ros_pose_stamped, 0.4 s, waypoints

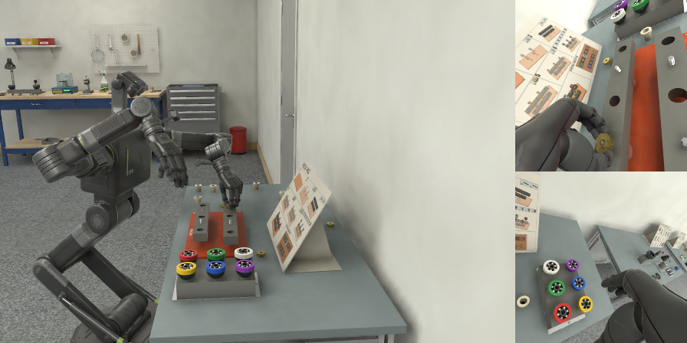R 473 -431 322, 0 0 -100, 88 -47 0, 96, tips 15 -12 123, 21 106 124, 4 106 125, -13 107 122, -28 104 102. L 491 11 91, 0 0 -100, -82 57 1, 21, tips 14 -29 124, 23 -64 125, 6 -65 124, -10 -40 60, -21 -40 55. Base. Camera 1093 -1653 706, -27 93 -26, 96 28 -1
right_pose: {position: {x: 0.4734, y: -0.4311, z: 0.3216}, orientation: {x: -0.858, y: -0.514, z: 0.000, w: 0.003}}
right_gripper: {position: 0.0960}
right_thumb: {thumb_x: 0.0150, thumb_y: -0.0120, thumb_z: 0.1231}
right_index: {index_x: 0.0211, index_y: 0.1056, index_z: 0.1242}
right_middle: {middle_x: 0.0040, middle_y: 0.1063, middle_z: 0.1253}
right_ring: {ring_x: -0.0125, ring_y: 0.1067, ring_z: 0.1216}
right_little: {little_x: -0.0281, little_y: 0.1044, little_z: 0.1022}
left_pose: {position: {x: 0.4908, y: 0.0106, z: 0.0914}, orientation: {x: 0.465, y: -0.885, z: -0.003, w: 0.001}}
left_gripper: {position: 0.0213}
left_thumb: {thumb_x: 0.0145, thumb_y: -0.0286, thumb_z: 0.1241}
left_index: {index_x: 0.0232, index_y: -0.0644, index_z: 0.1247}
left_middle: {middle_x: 0.0056, middle_y: -0.0653, middle_z: 0.1243}
left_ring: {ring_x: -0.0097, ring_y: -0.0400, ring_z: 0.0600}
left_little: {little_x: -0.0211, little_y: -0.0395, little_z: 0.0546}
base: {forward: 0.0000, left: 0.0000, turn_left: 0.000}

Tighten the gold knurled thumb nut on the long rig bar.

right_pose: {position: {x: 0.4733, y: -0.4309, z: 0.3216}, orientation: {x: -0.858, y: -0.514, z: 0.000, w: 0.002}}
left_pose: {position: {x: 0.4913, y: 0.0101, z: 0.0916}, orientation: {x: 0.169, y: -0.986, z: -0.003, w: 0.002}}
left_gripper: {position: 0.0048}
left_thumb: {thumb_x: 0.0189, thumb_y: -0.0595, thumb_z: 0.1119}
left_index: {index_x: 0.0213, index_y: -0.0510, index_z: 0.1204}
left_middle: {middle_x: 0.0055, middle_y: -0.0520, middle_z: 0.1189}
left_ring: {ring_x: -0.0096, ring_y: -0.0410, ring_z: 0.0572}
left_little: {little_x: -0.0212, little_y: -0.0407, little_z: 0.0518}
base: {forward: 0.0001, left: -0.0001, turn_left: -0.001}
